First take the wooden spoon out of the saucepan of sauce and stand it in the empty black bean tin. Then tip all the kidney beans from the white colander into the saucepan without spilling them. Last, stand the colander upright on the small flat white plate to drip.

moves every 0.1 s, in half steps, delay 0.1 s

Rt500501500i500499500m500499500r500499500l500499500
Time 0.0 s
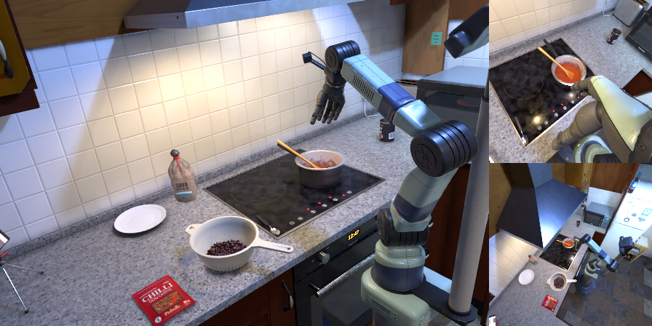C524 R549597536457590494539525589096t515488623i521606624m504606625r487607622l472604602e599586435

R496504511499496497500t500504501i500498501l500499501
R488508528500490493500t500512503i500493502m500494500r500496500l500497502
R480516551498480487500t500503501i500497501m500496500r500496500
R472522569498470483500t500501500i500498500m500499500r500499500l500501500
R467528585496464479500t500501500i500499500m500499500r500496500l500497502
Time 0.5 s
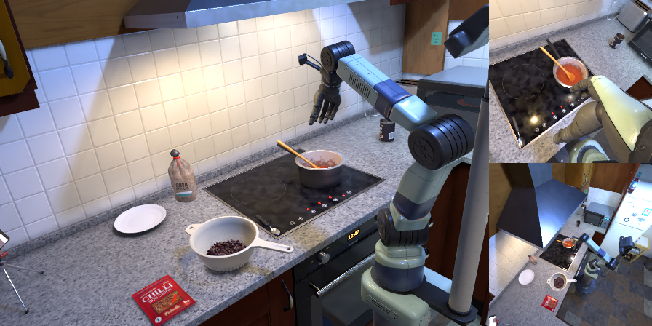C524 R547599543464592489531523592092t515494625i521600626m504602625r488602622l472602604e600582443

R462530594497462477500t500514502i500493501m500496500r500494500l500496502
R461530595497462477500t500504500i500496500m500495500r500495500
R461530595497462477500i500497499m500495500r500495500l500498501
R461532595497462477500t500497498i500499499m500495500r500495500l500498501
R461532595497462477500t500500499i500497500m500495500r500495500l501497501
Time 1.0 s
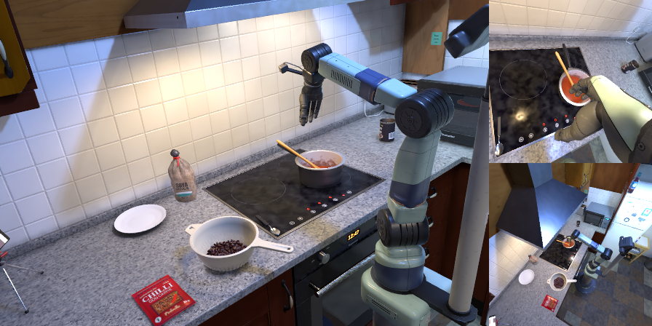C524 R539606563485597479508523597080t515500625i521595625m504596625r488594622l472597606e601575471

R461532593497462477500t500503500i500495500m500495500r500495500l501497501
R461532593497462477500t500505500i500495500m500495500r500495500l500497501
R461534593497462477500t500505500i500496500m500495500r500495500l500493502
R461534595497462477500t500505500i500495500m500495500r500495500l500492502
R461532593497462477500t500504500i500495500m500495500r500495500l500492501
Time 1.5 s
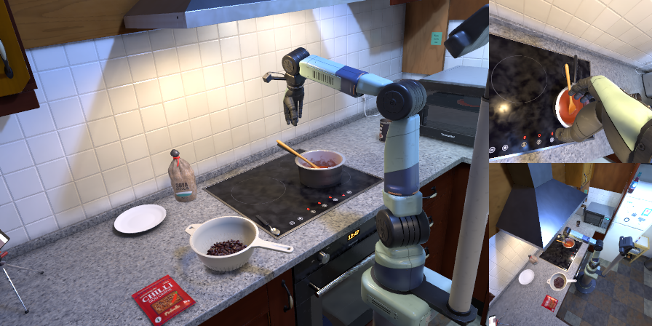C524 R531614585511596475482527595065t515506625i521587625m504587625r488586622l473587609e598576501

R461532593497460477500t500505500i500494500m500495500r500495500l500494500
R462532591497460477500i500495500m500495500r500495500l500495500
R462534594497460477500t500505500i500495500m500495500r500495500l500496500e444558618
R462536591497462477500t500509500i500495500m500495500r500495500l500495500e436566611
R462538591498462476500t500505500i500495500m500495500r500495500l500495500
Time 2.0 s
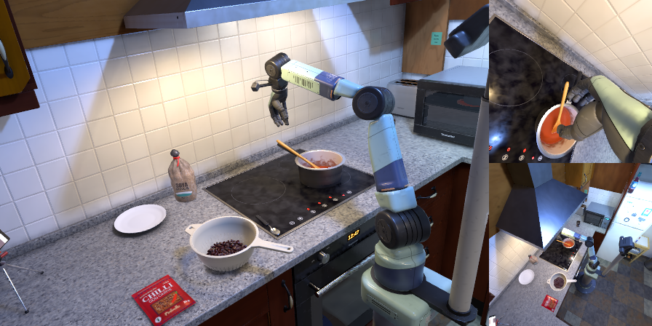C524 R524620603532592479462533586051t515513625i521579625m504580625r488579622l472579609e587587528

R463544580497464477500t500504500i500495500m500495500r500495500l500496500
R468554572497466477500t500504500i500495500m500495500r500495500l500497500
R472564560498468480500t500504500i500496500m500495500
R475572552498470483500t500504500i500497500
R479570541499474486500t500505499i500497499l500499500
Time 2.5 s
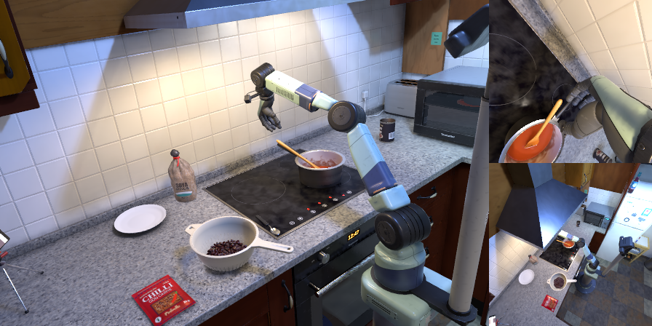C524 R518631619551585487448542574037t515520625i521572625m504572625r488572622l472575609e573602542

R482562531498478487500t501513497i500493498m500497499
R489542519499486490500t500504500i500498500m500499500
R494522510t500497501i500502501
Rm500501500
Rm500501500
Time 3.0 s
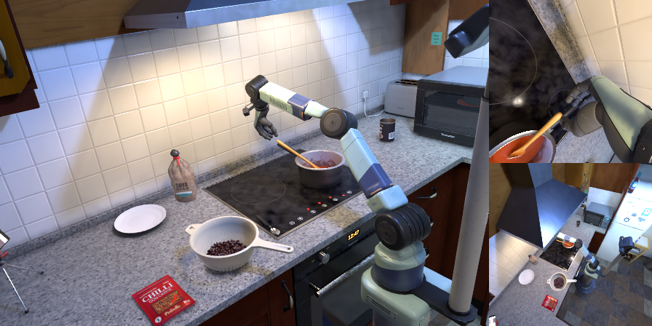C524 R516640623557582492443547568033t515523624i521571625m504571625r488572622l472574609e569606545

hold
Rt500501500i500499500m500499500r500499500l500499500
R508508493
R521520484r500499500l500498500
R534530478t500503500i500499500r500498500
R538534478t500509498i500496499m500499499r500497500l500497500
R537532480t500503500i500499500m500499500
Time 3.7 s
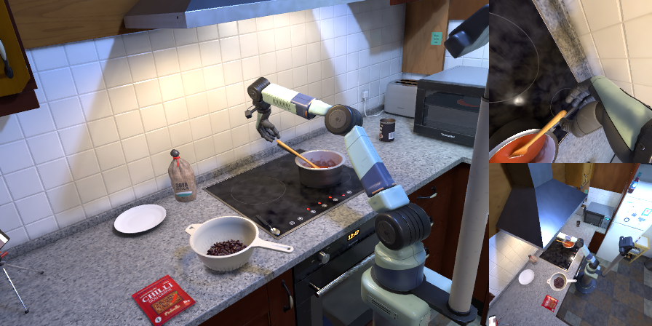C524 R520644621557582492443547568028t515527624i521569625m504570625r488570622l472572609e576601542

R535528483t500507499i500496500m500498500
R526520487t499500500i500500501m500501500e536482490
R516512493t500506498i500496499m500498500
Rt500495501i500501500m500499501
Rt500496501i500499500m500500501r500499500l500499500
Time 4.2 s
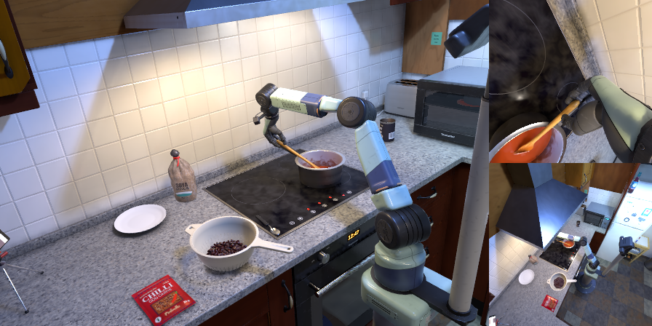C524 R525648618557582492443546568020t515532623i521565625m504569625r488568622l472570609e583597540

Rt500500501i500497500m500496500r500495500l500495500
Ri500496500m500495499
Ri500496500m500495500r500495500l500495500
Rt500503500i500496500m500496500r500495500l501495500
Ri500496500m500496500r500495500l501495500
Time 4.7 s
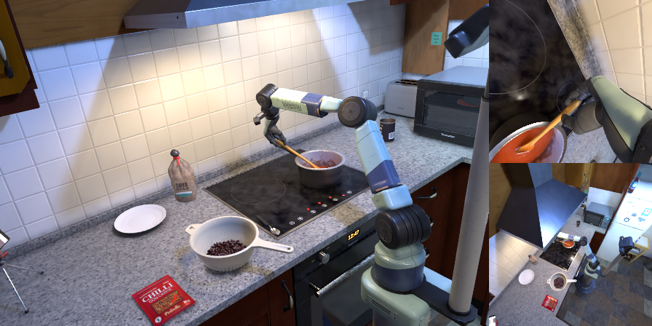C524 R525648618557582492443546568016t515532624i521562625m504563625r488563622l472564609e583597540

Rt500503500i500496500m500495500r500495500l500495500
Rt500503500i500496500m500495500r500495500l500495500
Rt500503500i500495500m500495500r500495500l500495500
Rt499499500i500497500m499500500r500495500l500495500
Rt500506498i500498499m500499499r500497500l500498500
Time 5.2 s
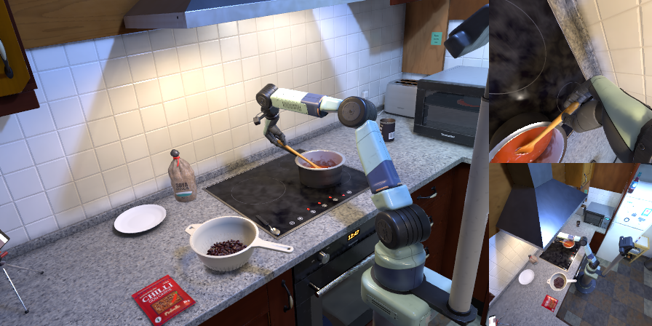C524 R525648618557582492443546568008t516534625i521557626m504557626r488555622l472556609e583597540

Rt501513495i500495497m500498498l500499500
Rt502518494i500493497m501496498
Rt501515495m500495498
Rt501513496i499492497
Ri499491497m500494498
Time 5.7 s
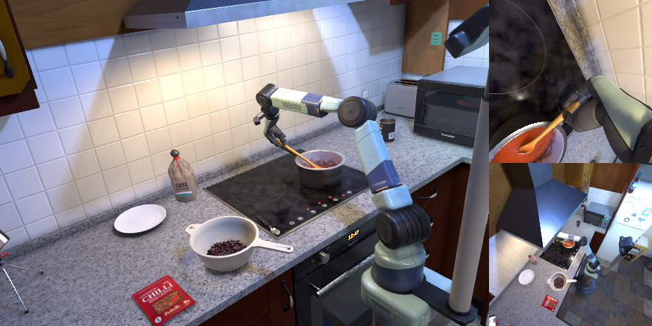C524 R525648618557582492443546568004t516538623i522557625m504558625r488552622l472554609e583597540

hold
hold
hold
hold
hold
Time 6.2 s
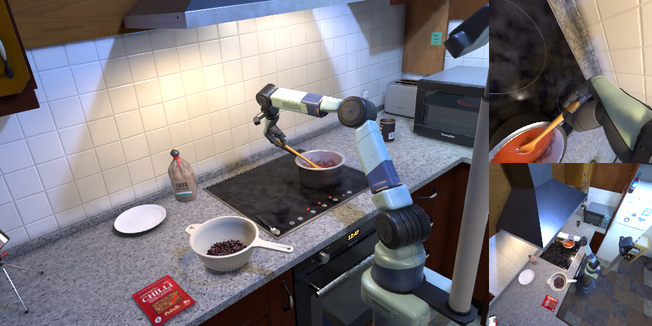C524 R525648618557582492443546568004t515538623i522556625m503558625r488552622l472554609e583597540

hold
hold
hold
hold
hold
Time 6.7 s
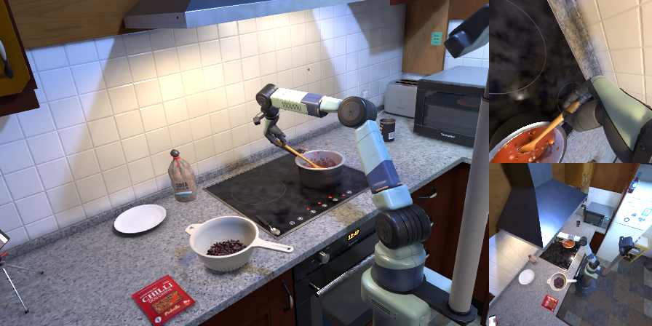C524 R525648618557582492443547568004t515538623i522556625m503558625r488552622l472554609e583597540

hold
hold
hold
hold
Ri499491496m501494497
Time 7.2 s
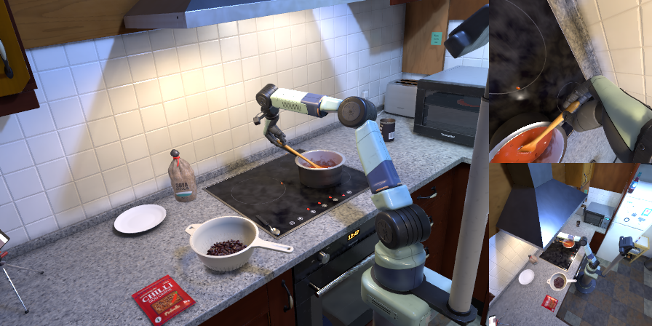C524 R525648618557582492443546568004t515538623i522556625m503558625r488552622l472554609e583597540

hold
hold
hold
hold
hold
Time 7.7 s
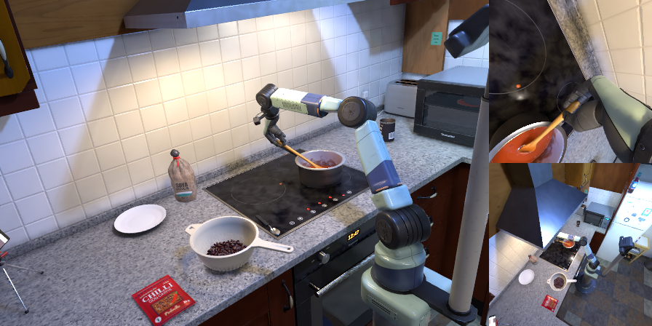C524 R525648618557582492443547568004t515538623i522556625m504558625r488552622l472554609e583597540

hold
hold
hold
hold
hold
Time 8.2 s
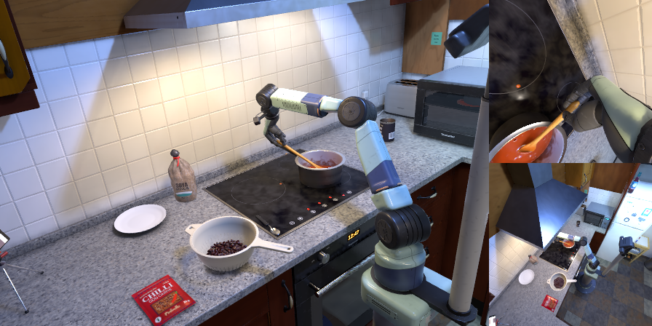C524 R525648618557582492443547568004t515538623i522556625m504558625r488552622l472554609e583597540

hold
hold
R508476498503500506500
R516450493507500516500
R530416487513500526500
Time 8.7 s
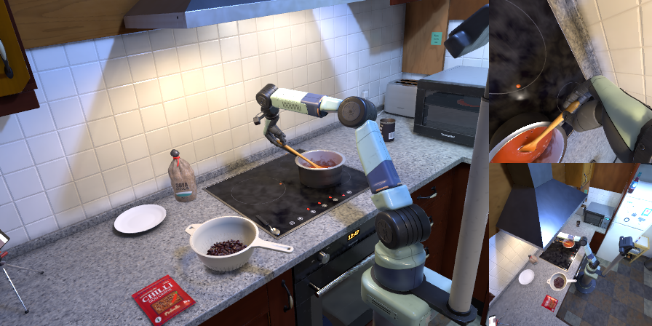C524 R526646618556583492442545568004t515538623i522556625m504558625r488552622l472554609e585595539

R538396485516500532500
R551382483518504536500
R556380484520508537500
R564388486523514536500
R565398487524518535500
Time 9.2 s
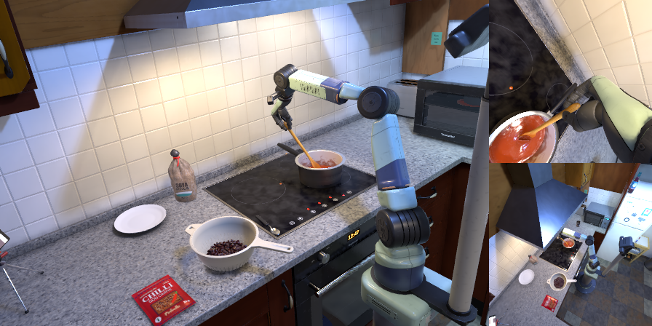C524 R534624615534594503436521574004t516537623i522555624m504557625r488552622l472554609e599583522

R570408487522522534500
R569416484523524532500
R570422483523526532500
R570428478524526530500
R571432474521526531500
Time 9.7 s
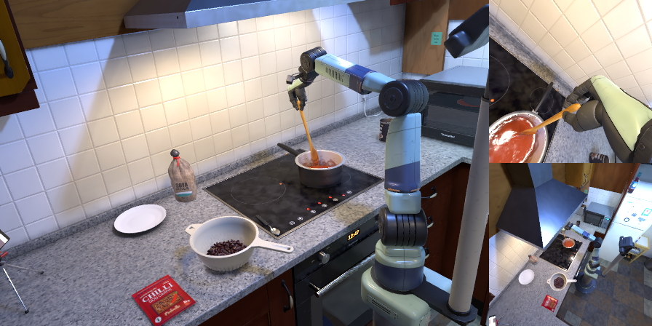C524 R548605612511598516448492585004t516537623i522555624m504557625r488552622l472554609e605576498

R569438468521524531500t502512495
R567444467522524529500
R563452467522522526500
R551464472518518522500
R536474477513514517500
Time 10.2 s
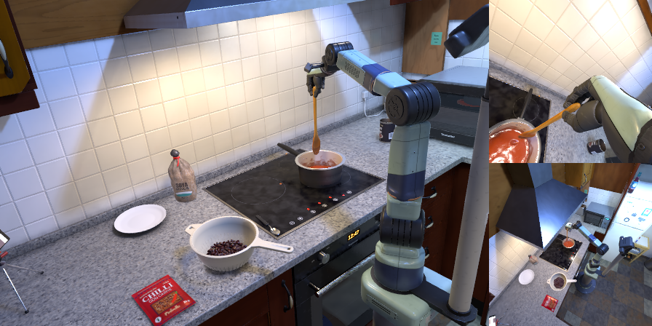C524 R562592607494595532468468589004t516537623i522555624m504557625r488552622l472554609e597575474

R521486487
hold
hold
R500500500500500500500
hold
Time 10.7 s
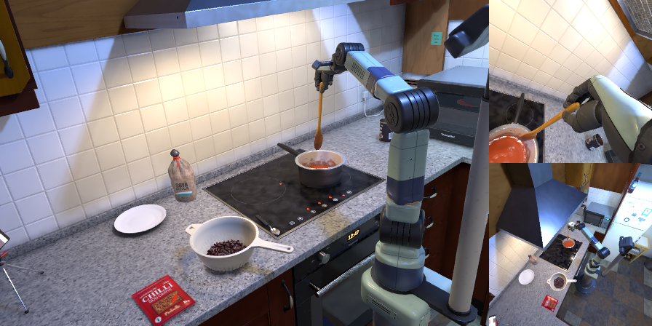C524 R566590604491593536474463589004t516537623i522555624m504557625r488552622l472554609e595575470

hold
hold
hold
hold
hold
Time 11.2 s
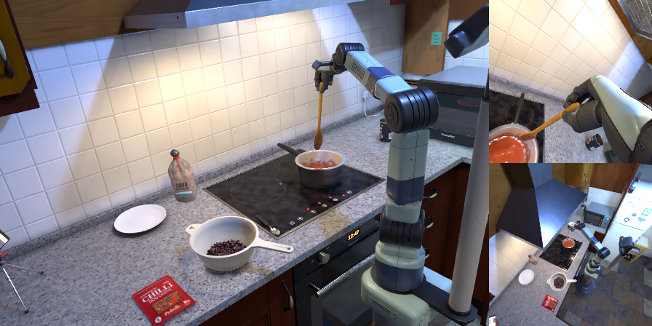C524 R566590604490593536474463589004t516537623i522555624m504557625r488552622l472554609e595575470

hold
hold
hold
hold
hold
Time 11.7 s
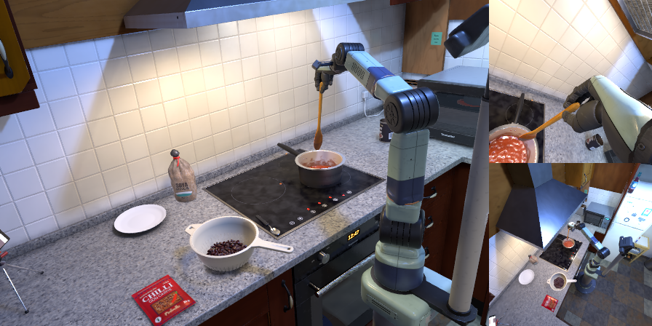C524 R566590604490593536474463589004t516537623i522555624m504557625r488552622l472554609e595575470

hold
hold
R517498510502504501500
R535496523502506501500t501512496i498492497m501494497
R560494539503510502500
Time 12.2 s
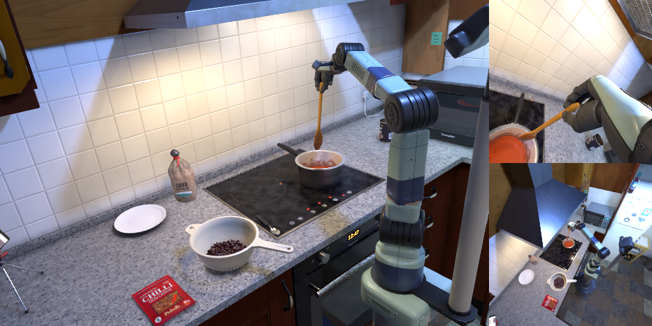C524 R568590606491593537476462589004t516537623i521555624m504557625r488552622l472554609e596575471

R575494550504514500500
R591494562506518501500
R602494568507520500500
R608494574506520501500
R606496573507520500500
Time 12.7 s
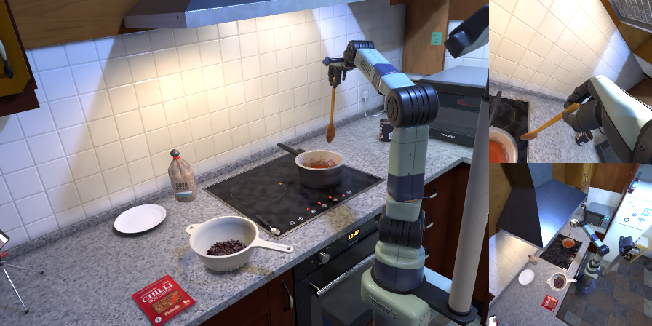C524 R585588618494591541486459590004t516537623i520555624m505557624r488552622l472554609e600574480

R608498574509520501500
R607500575509520501500e544506560
R608502576508520502500
R608502576506520501500
R605504574507520500500t501513496i500493498
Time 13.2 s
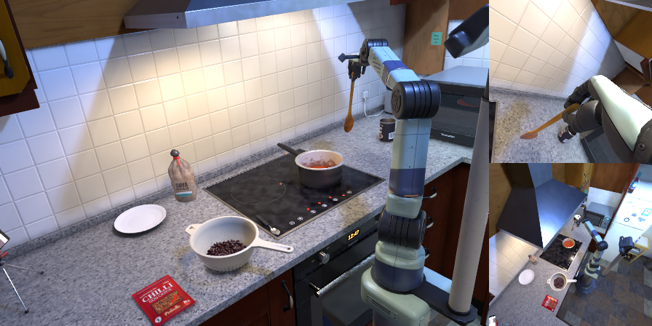C524 R608588634500589546500454589004t516537623i520555624m505557624r488552622l472554609e609575494

R604506576507520500500
R604510576507522500500
R605510579509522501500
R603512578509520501500
R603514578509520501500
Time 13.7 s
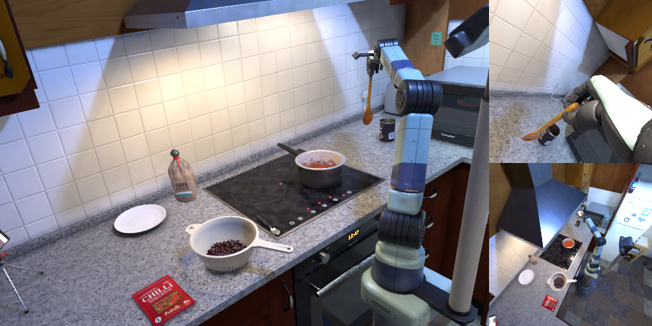C524 R631589651507587550513450586004t516537624i521555625m505557624r488552622l472554609e617580510

R600516578507520500500
R598516577507520500500
R591516571507518500500
R580514562506516501500
R560510548504514500500
